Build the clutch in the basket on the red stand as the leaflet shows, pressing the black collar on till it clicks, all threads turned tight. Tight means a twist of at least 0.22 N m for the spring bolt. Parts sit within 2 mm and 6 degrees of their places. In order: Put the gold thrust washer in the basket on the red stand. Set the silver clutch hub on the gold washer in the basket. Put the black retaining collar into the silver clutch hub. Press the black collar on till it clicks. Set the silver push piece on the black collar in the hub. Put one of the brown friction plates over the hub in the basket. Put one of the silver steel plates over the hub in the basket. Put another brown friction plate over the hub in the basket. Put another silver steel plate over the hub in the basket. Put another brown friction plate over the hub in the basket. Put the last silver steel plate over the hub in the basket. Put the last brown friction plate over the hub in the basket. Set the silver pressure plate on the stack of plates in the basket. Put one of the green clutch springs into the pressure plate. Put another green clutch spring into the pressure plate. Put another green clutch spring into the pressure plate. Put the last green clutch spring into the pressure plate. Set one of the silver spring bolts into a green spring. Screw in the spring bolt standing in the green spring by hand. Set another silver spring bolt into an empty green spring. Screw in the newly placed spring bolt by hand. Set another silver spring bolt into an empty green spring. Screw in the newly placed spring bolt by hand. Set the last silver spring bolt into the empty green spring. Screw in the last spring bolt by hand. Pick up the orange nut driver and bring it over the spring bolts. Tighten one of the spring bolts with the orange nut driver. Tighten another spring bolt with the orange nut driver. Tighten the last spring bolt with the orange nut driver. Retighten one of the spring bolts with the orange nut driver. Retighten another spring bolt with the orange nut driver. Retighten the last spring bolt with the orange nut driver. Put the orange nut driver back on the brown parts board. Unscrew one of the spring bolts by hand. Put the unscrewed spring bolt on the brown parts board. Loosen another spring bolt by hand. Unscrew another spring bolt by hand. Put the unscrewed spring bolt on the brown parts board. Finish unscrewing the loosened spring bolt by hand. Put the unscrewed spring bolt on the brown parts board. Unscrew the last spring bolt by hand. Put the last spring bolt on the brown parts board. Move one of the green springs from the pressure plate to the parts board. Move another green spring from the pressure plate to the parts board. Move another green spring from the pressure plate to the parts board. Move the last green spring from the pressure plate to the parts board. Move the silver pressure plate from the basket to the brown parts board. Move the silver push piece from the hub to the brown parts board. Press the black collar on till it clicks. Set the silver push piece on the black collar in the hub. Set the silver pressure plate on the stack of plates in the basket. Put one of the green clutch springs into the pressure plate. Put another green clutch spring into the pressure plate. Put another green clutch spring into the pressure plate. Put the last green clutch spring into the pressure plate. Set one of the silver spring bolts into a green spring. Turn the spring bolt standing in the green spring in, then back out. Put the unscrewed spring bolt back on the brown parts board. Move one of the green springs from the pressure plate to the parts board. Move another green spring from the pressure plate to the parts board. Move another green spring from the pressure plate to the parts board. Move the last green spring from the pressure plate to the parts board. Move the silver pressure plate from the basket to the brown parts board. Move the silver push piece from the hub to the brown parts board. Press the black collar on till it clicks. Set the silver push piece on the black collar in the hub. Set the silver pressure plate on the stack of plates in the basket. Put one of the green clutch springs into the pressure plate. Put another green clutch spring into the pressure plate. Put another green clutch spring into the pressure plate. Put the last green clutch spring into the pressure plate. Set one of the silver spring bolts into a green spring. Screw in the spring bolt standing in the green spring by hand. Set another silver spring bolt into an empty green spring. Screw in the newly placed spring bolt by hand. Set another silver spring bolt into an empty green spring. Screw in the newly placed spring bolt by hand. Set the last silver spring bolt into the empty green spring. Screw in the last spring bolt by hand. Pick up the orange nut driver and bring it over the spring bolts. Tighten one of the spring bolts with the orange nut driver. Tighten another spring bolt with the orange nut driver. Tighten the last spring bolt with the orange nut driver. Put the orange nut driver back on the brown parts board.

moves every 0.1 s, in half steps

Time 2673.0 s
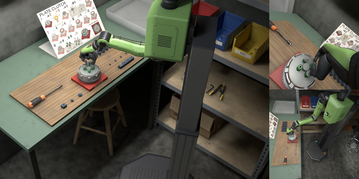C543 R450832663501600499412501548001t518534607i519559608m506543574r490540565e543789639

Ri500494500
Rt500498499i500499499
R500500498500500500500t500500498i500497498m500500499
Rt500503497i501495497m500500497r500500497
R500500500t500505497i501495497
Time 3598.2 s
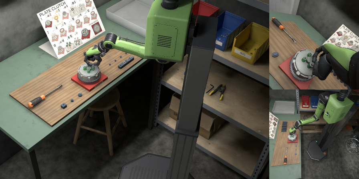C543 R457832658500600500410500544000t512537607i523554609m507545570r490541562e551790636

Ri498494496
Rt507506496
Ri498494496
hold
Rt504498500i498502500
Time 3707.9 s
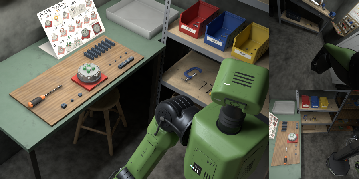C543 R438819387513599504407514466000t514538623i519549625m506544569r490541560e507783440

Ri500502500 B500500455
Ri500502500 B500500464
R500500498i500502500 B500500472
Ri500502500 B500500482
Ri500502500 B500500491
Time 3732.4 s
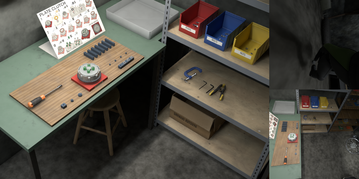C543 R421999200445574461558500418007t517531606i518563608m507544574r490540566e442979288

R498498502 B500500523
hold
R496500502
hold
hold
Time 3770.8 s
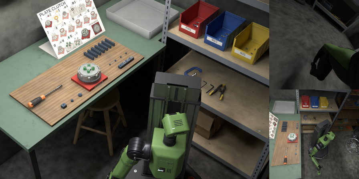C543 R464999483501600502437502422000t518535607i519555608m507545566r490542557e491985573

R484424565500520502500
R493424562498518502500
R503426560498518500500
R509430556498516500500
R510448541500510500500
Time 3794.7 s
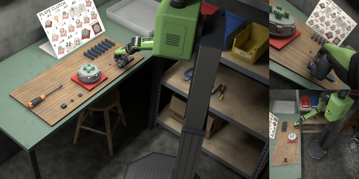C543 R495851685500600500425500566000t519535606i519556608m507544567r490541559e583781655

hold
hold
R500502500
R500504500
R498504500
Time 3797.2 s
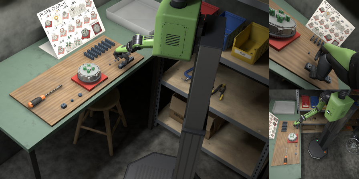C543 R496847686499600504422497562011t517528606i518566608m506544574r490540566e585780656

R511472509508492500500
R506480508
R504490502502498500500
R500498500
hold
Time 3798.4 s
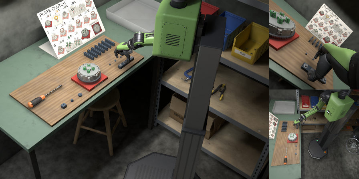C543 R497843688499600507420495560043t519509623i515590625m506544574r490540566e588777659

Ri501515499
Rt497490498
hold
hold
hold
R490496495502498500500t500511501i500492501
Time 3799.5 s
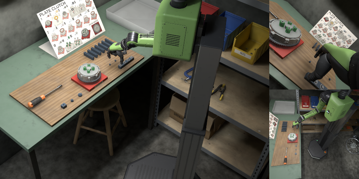C543 R485840682500600509415495552043t515508624i515588626m506544574r490540566e579783653

R413468457504482496500t500511500i500489500
R413468457502480496500t500510500i500488500
R413466455502480496500t500509500i500488500
R415466457502478496500t500508500i500489500
R422466460502480496500t500508500i500494500
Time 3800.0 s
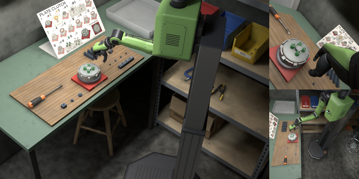C543 R463831671502599512407498536019t515523625i515570626m506543574r490540566e557789643

R434470464500482496500t500503500i500496500
R452476473500488496500i500497499
R469484482500492498500t500504499i500493499m500500499r500500499
R485494491500496500500t500502500i500499500m500500501r500500501
R496498496t500501500m500500501
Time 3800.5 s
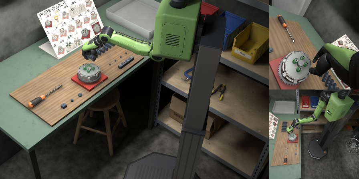C543 R452826665503599512404500526010t515528624i515563625m506543573r490540565e545789639

Rm500500501r500500501
hold
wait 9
R494510494500496500500t500501500
R489522487500494500500
R489526487
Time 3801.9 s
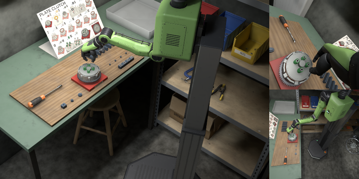C543 R451828664503599512403500524011t515528624i516565626m506543574r490540566e544789638

R493524490500496500500
R498520496500498500500
R500516498
R500510500
hold
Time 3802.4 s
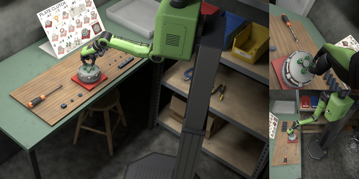C543 R450833663503599512403500523011t515529624i516565626m506543574r490540566e544789637

hold
Rt500504500i500496500
Rt500505500i500495500
Rt500505500i500494500
Rt500505500i501494500
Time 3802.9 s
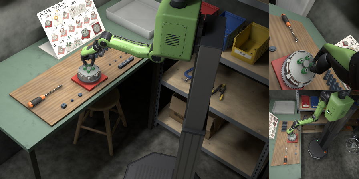C543 R450833663503599512403500523005t515532625i516561626m506543574r490540566e544789637

Rt500501499i500498499
Rt500506498i501494498m500500498r500500498
Rt501508497i501493497m500500497r500500497
Rm500500497r500500497
Ri501493498m500500497r500500497
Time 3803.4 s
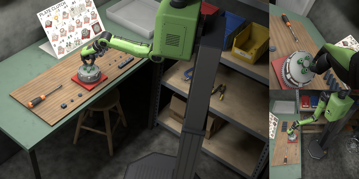C543 R450833663503599512403500523003t515533624i516560625m506544572r490540563e544789637

Rm500500497r500500497
Rm500500497r500500497
hold
Rm500500497r500501497
hold
hold
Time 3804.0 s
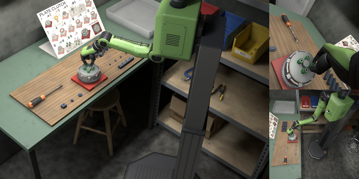C543 R450833663503599512403500523003t515533624i516560625m506544567r490541558e544789637

R500494498m500501498r500501499
R500490498
R500486500
R500484500
R500482500
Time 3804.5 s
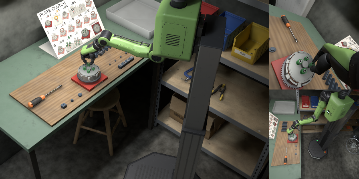C543 R450830663503599512403500523004t515533624i516560625m506545565r490542558e544789637

R500482500
R500484500
R500486500
R500492500500502500500
R500496500
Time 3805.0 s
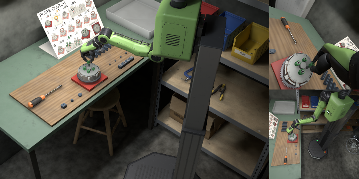C543 R450827663503599512403500523004t515533624i516560625m506545565r490542558e543789637

hold
hold
hold
R505504512500504500500t501508498i501492497m500500499
R509508526502508500500r500501499
R519514549502514498500m500500498
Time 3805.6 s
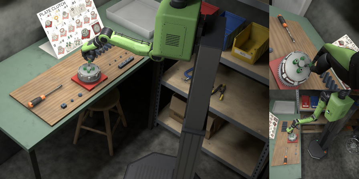C543 R451828666503599512404500527004t515533624i516559625m507545564r490543557e544789639

R526522567502520498500i501492498r500501499
R533536580502524500500
R537548584502526500500
R539556584500526500500
R541558580500524502500
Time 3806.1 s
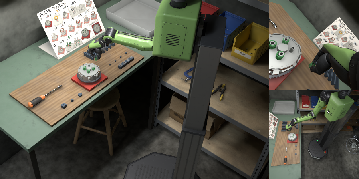C543 R460839686507599512412501547004t515533624i516560625m507545563r490543556e549787650

R542556574500524502500
R540548566500522502500
R529534548500516500500
R520522533500510500500
R509508516
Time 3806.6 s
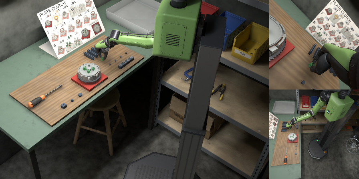C543 R468849699507599510420500559004t515533624i516560625m507545563r490543556e552785657

hold
R500498502
hold
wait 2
R502508498498502502500
R502516498
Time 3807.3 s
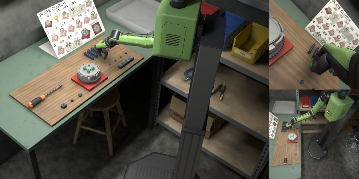C543 R468849699507599510420500560004t515533624i516560625m507545563r490543556e553784657

R504518498
R500512500
R500506500
hold
hold
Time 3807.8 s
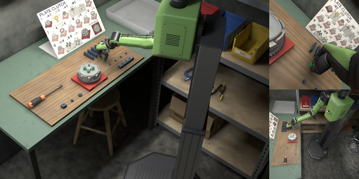C543 R468852699506599509420500560004t515533624i516560625m507545563r490543556e552785657

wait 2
R500502500500500500500t501504499i501496499
Rt499500500i500500501
Rt500498500i500502500
Rt500497500i499502500
Rt500496500i499503499
Rt500496500i499505500m500500502r500499502
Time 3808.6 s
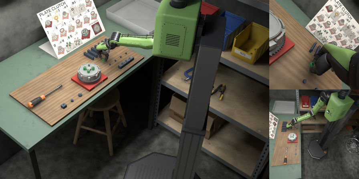C543 R468852699506599509420500560010t515529624i515563626m507545563r490543556e552785656

Rm500497504r500498506
Rm500500505r500497507
Rm500498505r500498506
Rm500500507r500499504
R500492500
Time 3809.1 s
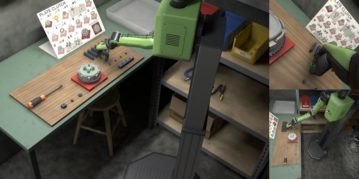C543 R468852699506599509420500560012t515527624i515567626m507542571r490540565e552785656

R500482500500502500500m499501504
R498468494
R491456482498502502500
R480452463496498502500
R467456440494492502500
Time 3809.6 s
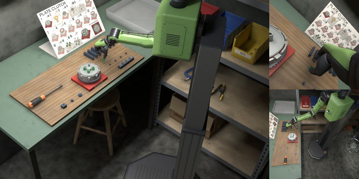C543 R465843694505600508420500560013t515527624i515567626m506543574r490540566e553785656

R458460422494488500500
R455460416494484500500
R455460416494482500500
R457458414494480502500
R465460412496478502500
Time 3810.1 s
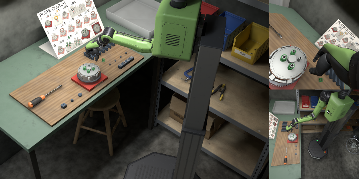C543 R454832673503600503412501547013t515527624i515567626m506543574r490540566e547788646

R477462409498472500500
R487472415502468500500
R496484422504470500500
R501496440504476500500
R500500458502482500500
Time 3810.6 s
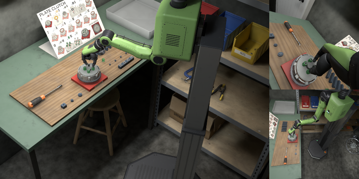C543 R452827655502600506403500524013t515527624i515567626m506543574r490540566e546790633

R499502476
R499500488500496500500
R500500496
hold
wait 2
R496508494500498500500t500501500i500498499
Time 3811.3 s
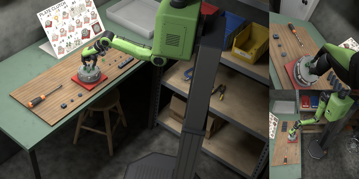C543 R452827653502600506402500521013t515527624i515567626m506543574r490540566e546790631

R491518488498498502500
R491522488498498502500i500499500
R496520492
R498518496500498500500
R500516498
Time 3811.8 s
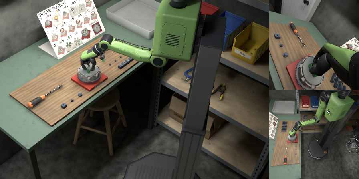C543 R451832650501600506402500520011t515528624i515566626m506543574r490540566e545790629

hold
R500502500
hold
Rt500504500i500494500
hold
Rt500504500i501493499
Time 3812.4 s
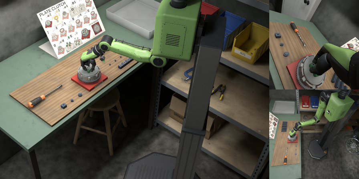C543 R451833650501600506402500519007t515531624i515562626m506543574r490540566e545790629

Rt500504500i501493499
Rt500502499i500496499
Rt501506498i501493498m500500498r500500498
Rt501507498m501500497r500500497
Rt500508498i501492498
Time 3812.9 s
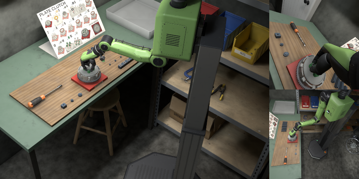C543 R451833650501600506402500519004t515532624i516559626m506544572r490540564e545790629

Ri501493498m500500497r500500497
Rt500507498m500500497r500500497
Rm500500497
Rm500500497r500501497
hold
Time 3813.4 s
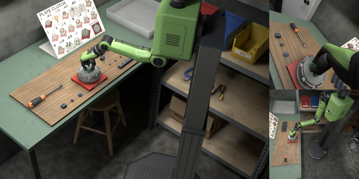C543 R451833650501600506402500519004t515532624i516559626m507544568r490540560e545790629

Rm500500497
Rr500501499
R500498500
R500492500
R500486500
R500484500
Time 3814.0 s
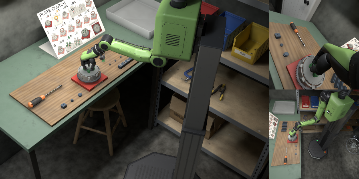C543 R451831650501600506402500519004t515532624i516559626m507544565r490542558e545790629

R500482500
R500482500
R500484500
R500486500
R500488500
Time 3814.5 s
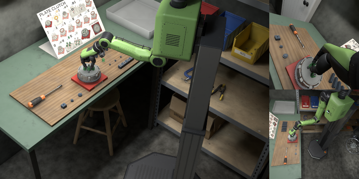C543 R451827650501600506402500519004t515532624i516559626m507544565r490542558e545790629

hold
hold
hold
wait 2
R503496514500504500500t501508498i501492497m500501499r500501499
R504494530502508500500i501491497m500501498
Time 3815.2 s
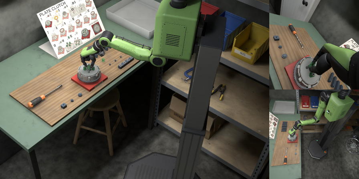C543 R451826652501600506402500521004t515532624i516559625m507544565r490543557e545790630

R509492558506512500500r500501499
R516496579506518500500t501509498
R521512593506524500500
R523534595502528500500
R525558589500528500500
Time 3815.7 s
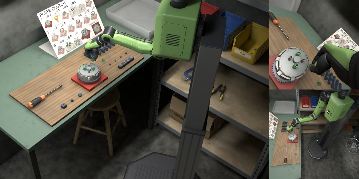C543 R455830673503600509408499540004t515532624i516559626m507545563r490543556e548788643

R524574579498528500500
R522578569496524500500
R519572559496522502500
R516554543496516502500
R514536529498510502500
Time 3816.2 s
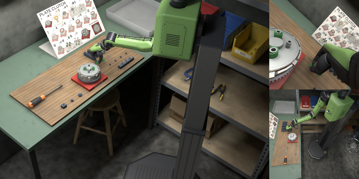C543 R460847687503600505417500556004t515532624i516559626m507545563r490543556e549786651

R507516516
hold
hold
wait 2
R502508500500500502500
R502516500
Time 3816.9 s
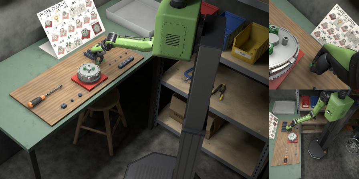C543 R461849689502600505418499557004t515532624i516559626m507545563r490543556e549786651

R502518500500500502500
R498510500500500502500
R500506500
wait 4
Rt500504499i500496499
Rt500499500i500499500
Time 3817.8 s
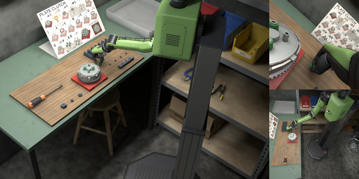C543 R461852689501600505418498557004t515532624i516559626m507545563r490543556e549786651

Rt500498500i500501500
Rt500497500i500503500
Rt500497500i499504500
Rt500496500i499506500m500500502r500499502
Rt500498500m500499505r500499505
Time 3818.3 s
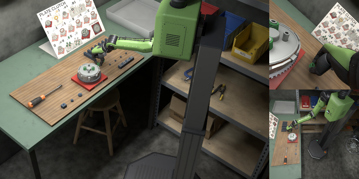C543 R461852689501600505418499557011t515528624i515563626m507545564r490543557e549786651

Rm500499504r500499505
Rm500498505r500499505
Rm500498504r500499504
R500492500m500499504r500499504
R500476500500502500500
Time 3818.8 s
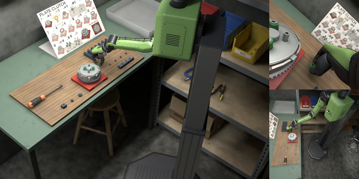C543 R461851689501600505418499557012t515527624i515567626m507542571r490541565e549786651

R500456500502502502500m499500502
R498436502504500504500m499501502
R500420502508498506500
R502410500511494509500
R502418496511492509500m500501501
